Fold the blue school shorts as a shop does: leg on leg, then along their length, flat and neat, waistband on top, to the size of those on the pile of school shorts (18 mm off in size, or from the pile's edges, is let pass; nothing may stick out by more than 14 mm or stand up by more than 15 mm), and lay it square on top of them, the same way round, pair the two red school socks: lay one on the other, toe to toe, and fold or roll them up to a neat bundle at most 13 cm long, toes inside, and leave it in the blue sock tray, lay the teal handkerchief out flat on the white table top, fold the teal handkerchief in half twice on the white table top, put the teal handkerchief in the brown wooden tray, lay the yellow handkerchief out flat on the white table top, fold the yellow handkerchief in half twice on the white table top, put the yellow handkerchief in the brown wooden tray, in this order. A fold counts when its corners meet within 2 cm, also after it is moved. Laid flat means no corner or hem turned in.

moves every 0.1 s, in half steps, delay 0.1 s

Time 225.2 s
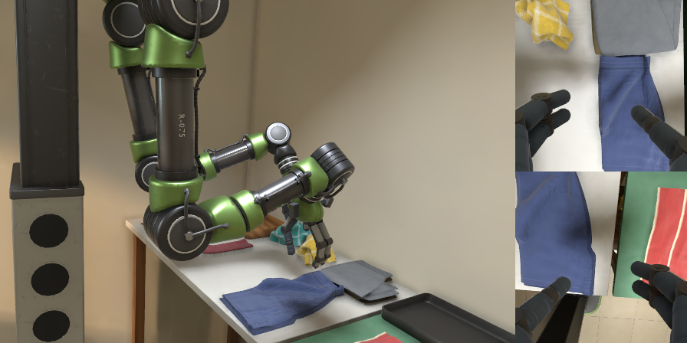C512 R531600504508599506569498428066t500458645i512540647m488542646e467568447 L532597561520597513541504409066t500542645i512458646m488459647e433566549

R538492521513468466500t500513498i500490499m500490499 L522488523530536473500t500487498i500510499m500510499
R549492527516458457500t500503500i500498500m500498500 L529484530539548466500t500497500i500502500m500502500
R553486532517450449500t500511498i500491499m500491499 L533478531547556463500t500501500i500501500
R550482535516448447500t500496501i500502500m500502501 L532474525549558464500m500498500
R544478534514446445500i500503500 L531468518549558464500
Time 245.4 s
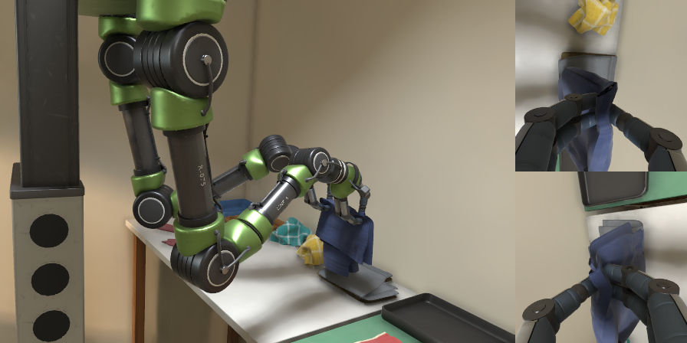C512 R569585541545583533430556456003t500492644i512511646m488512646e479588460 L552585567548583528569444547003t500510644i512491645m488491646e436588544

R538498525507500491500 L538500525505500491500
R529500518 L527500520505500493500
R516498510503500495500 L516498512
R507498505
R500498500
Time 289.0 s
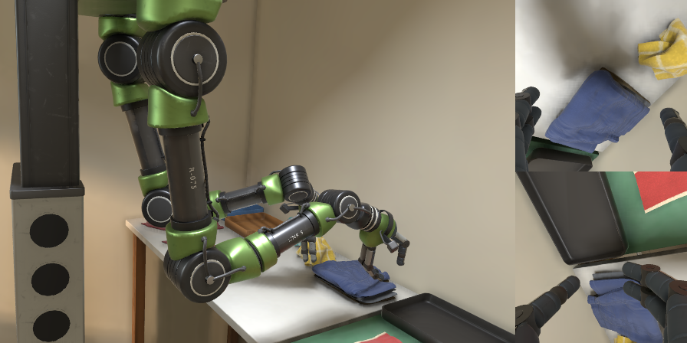C512 R584608514540588527414546479046t500468646i512531646m488531646e475589452 L547614566526595519532473591126t500575645i512426646m488426646e442587544

R506492457505516507500 L499506468484462502500
R505492455505516507500 L501510465484462502500
R507492452505516505500 L504514463486462502500
R507492452503516506500 L506520459488462502500
R507492452503514506500 L508526458488460502500
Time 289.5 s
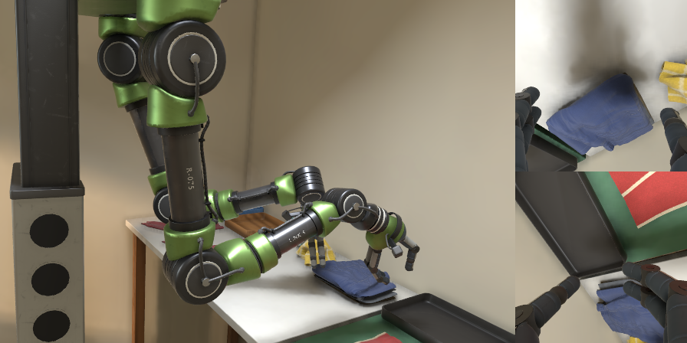C512 R586607504539589526410542491046t500468646i512531646m488531646e474589451 L547616558521597515505484599126t500575645i512426646m488426646e450584542

R507492452503514506500 L508530458488460502500
R505492455505514505500 L508532460488460502500
R506492457505514505500 L506534463488462502500
R504494463503514508500 L507534469488460502500
R503494469503514508500 L506534473488460502500
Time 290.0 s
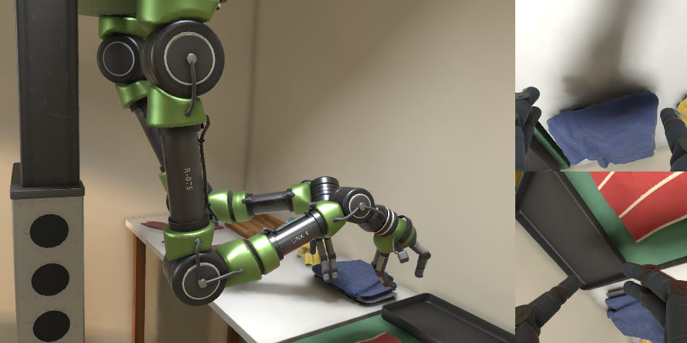C512 R587605494537589525408538502046t500468646i512531646m488531646e474590450 L549623549515598512476492597126t500575645i512426646m488426646e459580539

R503494477503514506500 L505532479488460502500
R502494484503514506500 L502532488488464502500
R501496492503510504500 L501544494492474501500
L500558500
L505560503
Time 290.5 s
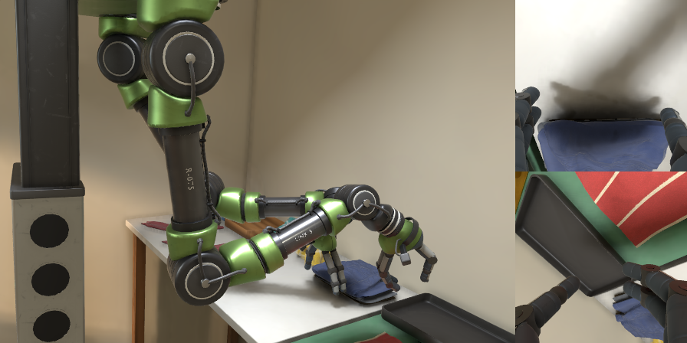C512 R588605490535591523406534511046t500468646i512531646m488531646e476589450 L550632546511599508452498588126t500575645i512426646m488426646e466576538

L505548507
L505528505
hold
hold
hold
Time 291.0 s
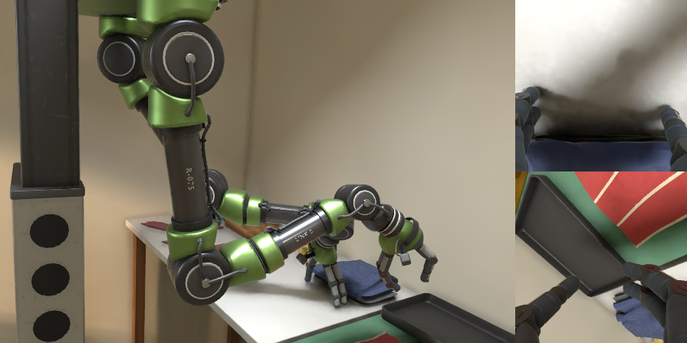C512 R588605490535591523406533512046t500468646i512531646m488531646e476589450 L551640546511599508452498587126t500575645i512426646m488426646e468574538

hold
hold
L498498502
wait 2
L498498502
L501498504
L505498507
L509498509
L511498508
L511498508
